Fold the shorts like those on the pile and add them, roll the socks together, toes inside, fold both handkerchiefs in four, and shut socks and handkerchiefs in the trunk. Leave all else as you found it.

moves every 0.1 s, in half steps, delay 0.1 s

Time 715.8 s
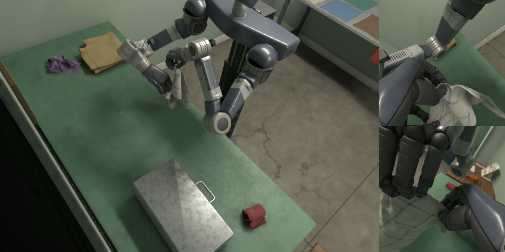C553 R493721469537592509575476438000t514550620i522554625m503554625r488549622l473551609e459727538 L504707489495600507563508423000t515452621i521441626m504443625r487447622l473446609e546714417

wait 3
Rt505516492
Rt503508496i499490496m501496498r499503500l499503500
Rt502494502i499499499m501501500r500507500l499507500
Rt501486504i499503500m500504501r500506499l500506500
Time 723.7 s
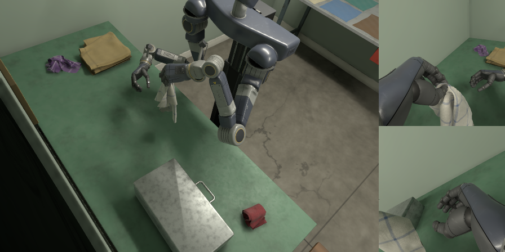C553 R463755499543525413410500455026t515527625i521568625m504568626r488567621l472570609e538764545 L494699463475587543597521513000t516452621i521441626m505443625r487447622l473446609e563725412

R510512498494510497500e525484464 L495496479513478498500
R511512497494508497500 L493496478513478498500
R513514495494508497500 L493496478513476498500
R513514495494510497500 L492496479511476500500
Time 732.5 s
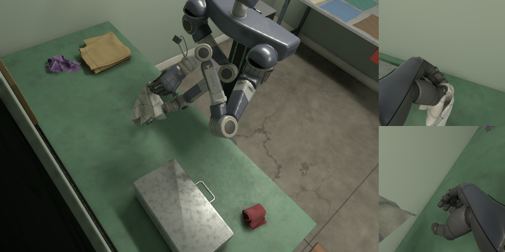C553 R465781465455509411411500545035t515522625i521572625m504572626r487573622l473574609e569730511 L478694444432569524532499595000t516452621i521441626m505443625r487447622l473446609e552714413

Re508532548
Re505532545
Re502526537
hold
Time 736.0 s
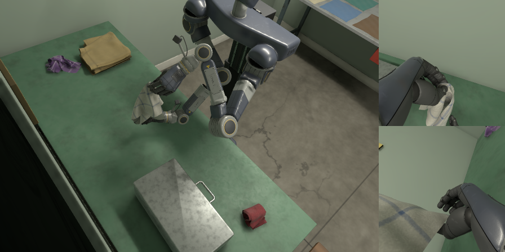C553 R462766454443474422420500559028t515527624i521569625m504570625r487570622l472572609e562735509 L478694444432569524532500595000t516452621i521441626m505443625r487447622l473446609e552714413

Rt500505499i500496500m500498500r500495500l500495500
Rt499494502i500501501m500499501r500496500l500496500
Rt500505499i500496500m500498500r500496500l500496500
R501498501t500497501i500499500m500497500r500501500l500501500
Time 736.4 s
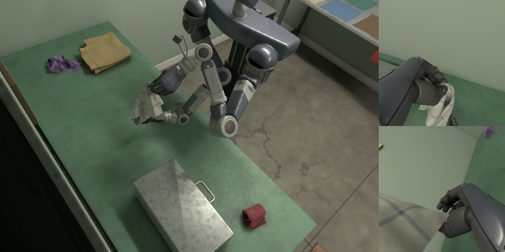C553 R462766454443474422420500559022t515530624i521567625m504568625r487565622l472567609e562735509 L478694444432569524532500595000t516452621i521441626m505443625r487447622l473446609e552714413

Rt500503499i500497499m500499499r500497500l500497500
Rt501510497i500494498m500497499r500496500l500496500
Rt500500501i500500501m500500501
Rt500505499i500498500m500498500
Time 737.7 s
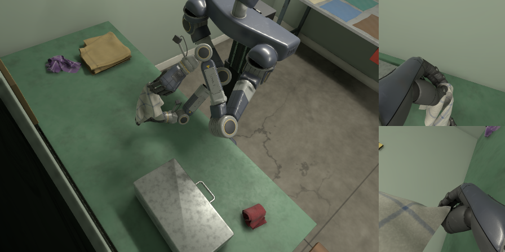C553 R462766453443474422420500559000t515547620i521558624m504557623r487557622l472559609e562735509 L478694444432569524532500595000t516452621i521441626m505443625r487447622l473446609e552714413

Ri499486495r500498500
Rt503516492r500498500l500498500
Rt503517492i498485495m500496499r500498500l500498500
hold
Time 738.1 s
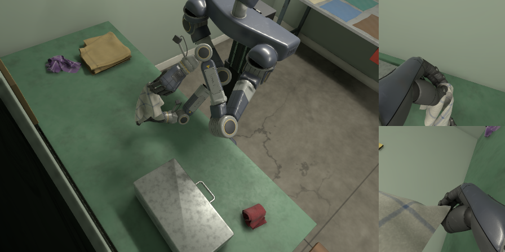C553 R462766453443474422420500559000t516547620i522558625m504556623r487555622l473557609e562735509 L478694444432569524532500595000t516452621i521441626m505443625r487447622l473446609e552714413

Ri499485494
Rt503519491i499484494m501495499r500499500l500499500
Rr500499500l500499500
Rm501495498l500499500
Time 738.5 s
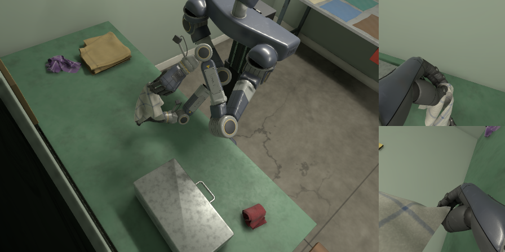C553 R462766453443474422420500559000t516547621i522558625m504555624r487553622l472555609e562735509 L478694444432569524532500595000t516452621i521441626m505443625r487447622l473446609e552714413

Rt503520490i498483493r500498500l500498500
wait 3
Rm500494497
hold
hold
Ri499482493e494490486
Re489476471
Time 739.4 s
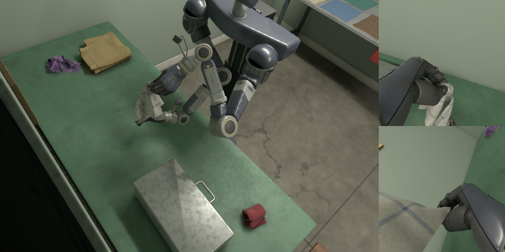C553 R462766453443474422420500559000t515547621i521558626m504555624r487551622l472553609e562735509 L478694444432569524532500595000t516452621i521441626m505443625r487447622l473446609e552714413

Re486468462
Re481468461
Re477468460
R500496506501496499500e486474474 L501500501
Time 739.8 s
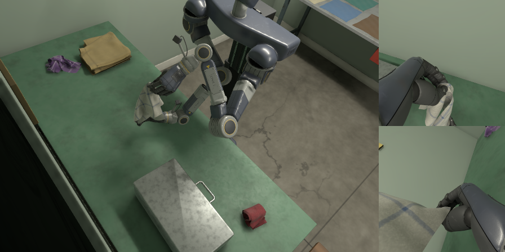C553 R462766453443474422420500560000t515547621i521558626m504555624r487551622l472553609e560729502 L478694444432569524532500595000t516452621i521441626m505443625r487447622l473446609e552714413

R498492511506486497500e511492502 L504504498499504499500
R497488519508476497500e528510526 L510508495499508499500
R495486523511474497500e531520537 L513510495499510499500
R495484523510476495500 L511510494499508499500
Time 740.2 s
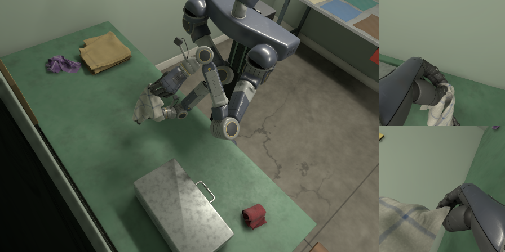C553 R462765455452479415413499549000t515547621i521558626m504555624r487551622l472553609e561726501 L480695443433570526536500593000t516452621i521441626m505443625r487447622l473446609e554715412

R495484520510476495500 L510512493499508499500
R495484520510474495500 L511512491499508499500
R495484523510474495500 L512512492499508499500
R495482523508476497500 L511510494499510499500
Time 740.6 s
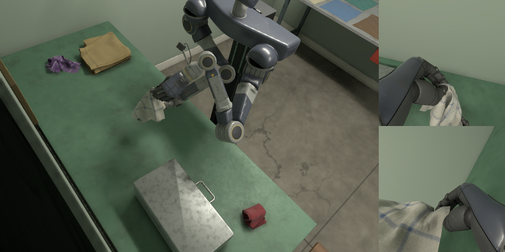C553 R461762459469488406405499531000t515547621i521558626m504555624r487551622l472553609e567733512 L482698441436571529541500591000t516452621i521441626m505443625r487447622l473446609e559719411

R497482521508476497500 L511512494499510499500
R497480521511476497500 L512512492499508499500
R497480521513478498500 L515512492499508499500
R497480521513478501500e472550566 L517512491497508497500
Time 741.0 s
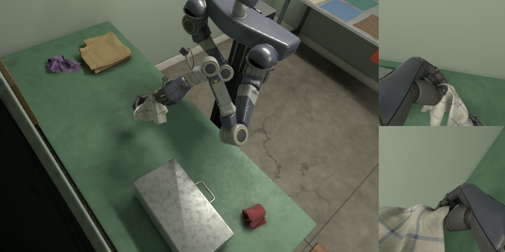C553 R461758463487496401401499513000t515548621i521558626m504555624r487551622l472553609e567745528 L485701439438572533548501588000t516452621i521441626m505443625r487447622l473446609e565724411

R497480521513476501500e466548561 L517514491497508497500e530514497
R497478521514476499500 L517516491499508499500e534516499
R498478523514476499500 L518516492500508497500
R499480521514478499500 L518514492500508497500
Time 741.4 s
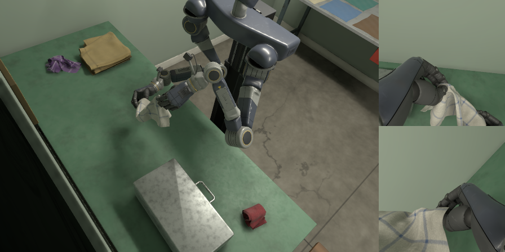C553 R461754467504507400400498496000t516548621i521558626m504555624r487551622l472553609e561754540 L488704437442573536553501585000t516452621i521441626m505443625r487447622l473446609e571727411

R499480521516478501500 L517514494499508499500
R499478521514476502500 L517514494499506499500
R499476518513476501500 L518514495499508499500
R501476517514478502500 L518514495499508499500
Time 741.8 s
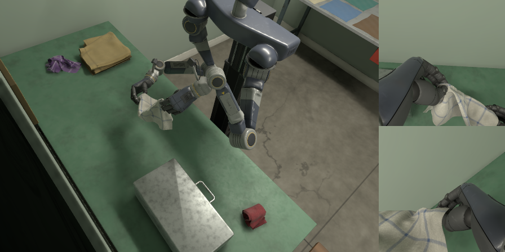C553 R462750472521518404402499478000t516548621i521558626m504555624r487551622l472553609e551760545 L492708435445574538558501582000t516452621i521441626m505443625r487447622l473446609e577731412

R504476517516478506500 L515514495499508499500
R505474515514478508500 L515514495499508499500
R503474514514478508500 L517514496499508499500
R503474514516480509500 L515514498499508499500
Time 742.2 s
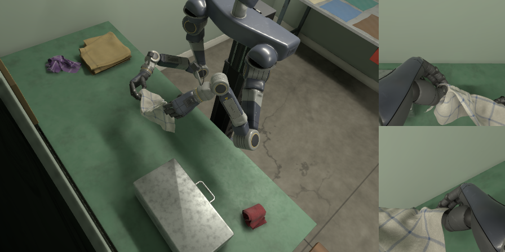C553 R463745475536530412407499462000t516548621i521558626m504555624r487551622l472553609e537765552 L496711433448575541563501578000t515452621i521441626m505443625r487447622l473446609e582736414

R505472513516480509500 L514514497500508497500
R506470511514478508500 L515514498500508497500
R506470511514478508500 L517514496499508499500
R506472511514478508500 L515514498499508499500
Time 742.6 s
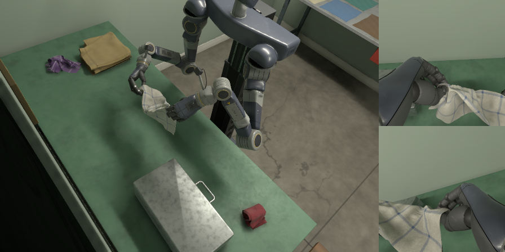C553 R464740478546543423415498448000t516548621i522558626m504555624r487551622l472553609e520766561 L499715432452576544567500574000t515452621i521441626m505443625r487447622l473446609e586739416

R506470511514480508500 L515514498499508499500
R505474510513484507500 L513510501499506499500
L507504501
hold
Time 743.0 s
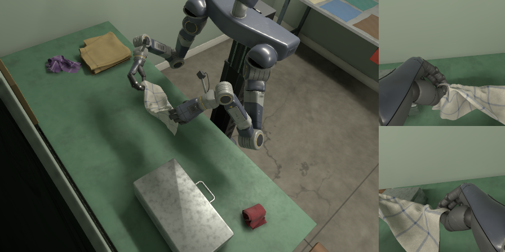C553 R465735480553553434422500437000t516548621i522558626m504555624r487551622l472553609e502763568 L502717432455577545571501570000t515452621i521441626m505443625r487447622l473446609e589742418

hold
hold
hold
hold
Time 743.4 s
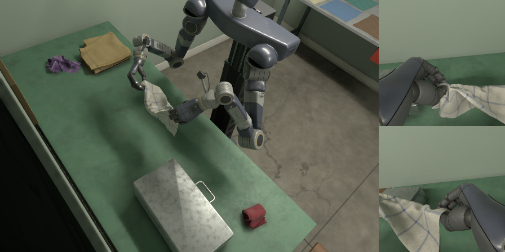C553 R465735480553553434422500437000t516548621i522558626m504555624r487551622l472553609e501762568 L502717432455577545571501570000t515452621i521441626m505443625r487447622l473446609e590742419

R503500500 L501500499
hold
hold
hold
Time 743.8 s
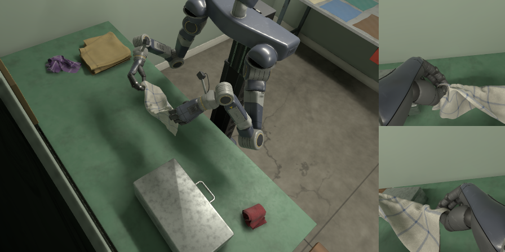C553 R465735480553553434422500437000t516548621i522558626m504555624r487551622l472553609e501762568 L502717431455577545571501570000t515452621i521441626m505443625r487447622l473446609e590742419

hold
hold
hold
R507488501507502507500 L504510504503500503500
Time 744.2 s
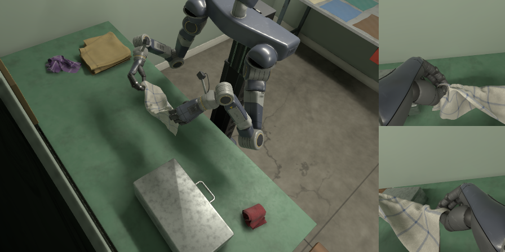C553 R465735480553553434422500437000t516548621i522558626m504555624r487551622l472553609e501762568 L502717431455577545571501570000t515452621i521441626m505443625r487447622l473446609e590742419

R514476499516504512500e454482515 L506522505504500504500
R517472499519506515500e440474515 L507526507504500504500
R517472499520508516500 L506526508504500504500
R517474499521506516500 L505528510506500505500
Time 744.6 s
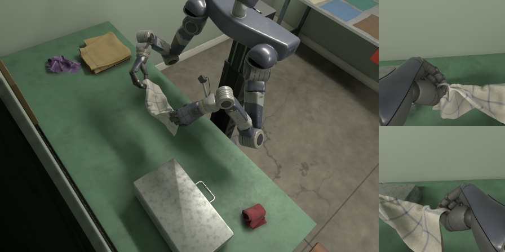C553 R467731480546565439420500440000t516548621i522558626m504554624r487551622l472553609e494759570 L502722432453574548571500570000t515452621i521441626m505443625r487447622l473446609e592747424

R517474499519506515500 L506530508506500505500e519530542
R517474499519506515500 L505530507504500504500
R515476498519506515500 L503530508504500504500
R515478498520506513500 L505530510504502504500
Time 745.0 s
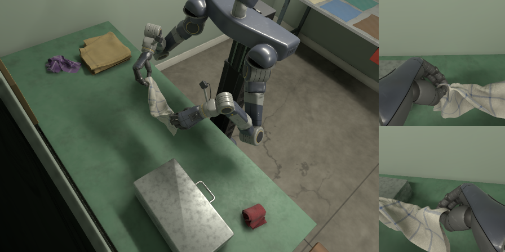C553 R470726479535578448417500444000t516548621i522558626m504554624r487551622l472553609e479751569 L503729434450570551571500570000t515452621i521441626m505443625r487447622l473446609e596754433

R515476498520506513500 L505530510504502504500
R514476499519506515500 L503532511506500505500
R514478499519506515500e439426471 L503534511506500505500
R516480501519506515500e441412478 L502534513506502505500
